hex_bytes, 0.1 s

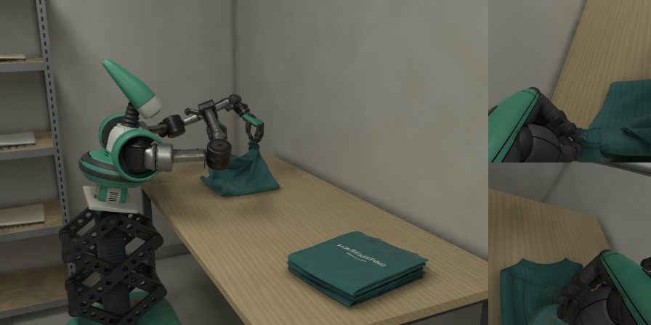R -147 514 2235, 0 100 2, 30 -2 95, 0, tips 15 36 123, 22 48 125, 5 46 125, -13 47 122, -28 49 109. L 42 515 2313, 2 100 -1, -89 2 46, 0, tips 14 -34 124, 21 -49 125, 2 -49 127, -13 -47 122, -28 -49 109. Base. Camera 707, 0 26 97, 100 2 0

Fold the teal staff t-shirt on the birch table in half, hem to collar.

82A811835800800800FFF8008008008008008008008008008008008008008008007DB821834800800800FFF800800800800800800800800800800800800800800800800800800
